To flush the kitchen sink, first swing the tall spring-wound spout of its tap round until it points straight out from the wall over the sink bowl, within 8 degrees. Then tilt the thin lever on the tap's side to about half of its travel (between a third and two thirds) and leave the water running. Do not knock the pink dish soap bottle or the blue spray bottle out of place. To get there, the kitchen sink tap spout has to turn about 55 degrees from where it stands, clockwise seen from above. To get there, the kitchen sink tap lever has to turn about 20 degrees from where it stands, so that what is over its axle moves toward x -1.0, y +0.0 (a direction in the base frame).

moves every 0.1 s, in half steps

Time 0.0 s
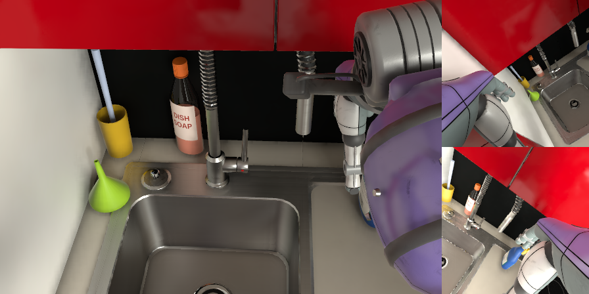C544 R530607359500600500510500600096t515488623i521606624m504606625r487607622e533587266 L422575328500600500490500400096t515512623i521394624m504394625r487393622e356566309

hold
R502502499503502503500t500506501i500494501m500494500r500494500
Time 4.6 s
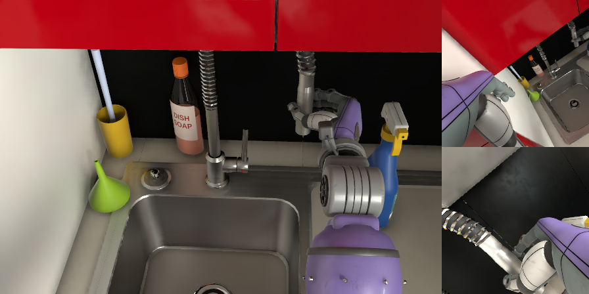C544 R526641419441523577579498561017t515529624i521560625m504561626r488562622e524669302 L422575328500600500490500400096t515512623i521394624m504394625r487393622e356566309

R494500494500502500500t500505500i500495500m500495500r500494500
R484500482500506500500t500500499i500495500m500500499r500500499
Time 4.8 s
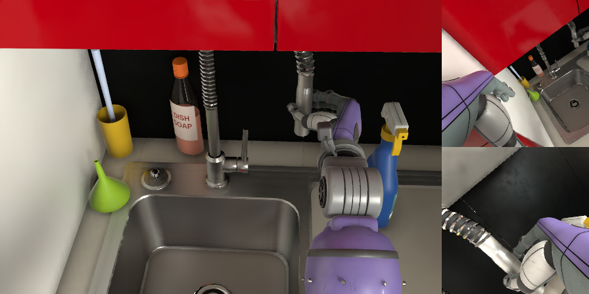C544 R525641418442523578580498561016t515529625i521558626m504560626r487560623e524669301 L422575328500600500490500400096t515512623i521394624m504394625r487393622e356566309

R464502468500510500500t500500499i500494499m500501499r500501499
R448502456500514500500t500508498i500497499m500497499r500498499
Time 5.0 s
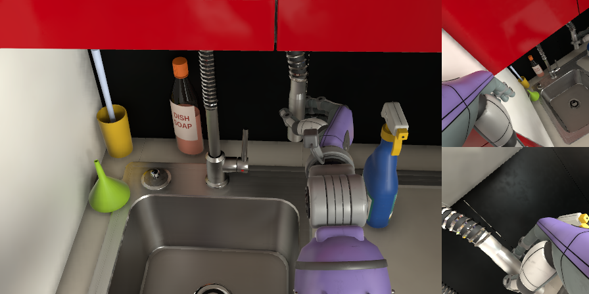C544 R521642414445523580582498557015t515528624i521556626m504560625r487561622e523672299 L422575328500600500490500400096t515512623i521394624m504394625r487393622e356566309

R435500450500518500500t501516497i500495498m500495499r500499500
R424500447500520500500t501521494i499492496m500494498r500498499
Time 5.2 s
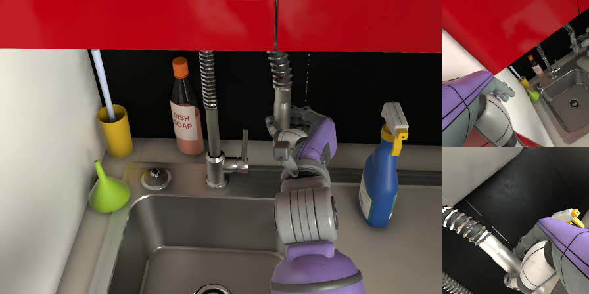C544 R516642410450523583585498552013t515530624i521556626m504559625r487561622e521678297 L422575328500600500490500400096t515512623i521394624m504394625r487393622e356566309

R417500453500520500500t501518494i499491496r501497499
R415498460500520500500i499490496m500493497
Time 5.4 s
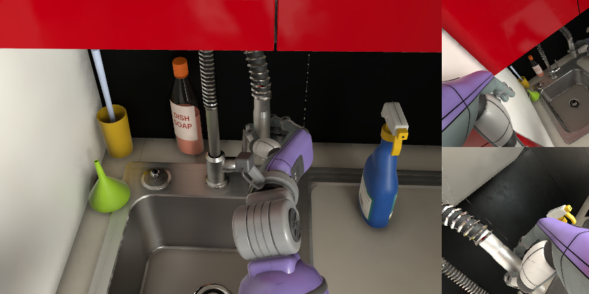C544 R508642406456523587589498546010t516532624i521556625m504559625r487561622e515683298 L422575328500600500490500400096t515512623i521394624m504394625r487393622e356566309

R411498466500520500500t500516495
R409498473500520500500e432524531
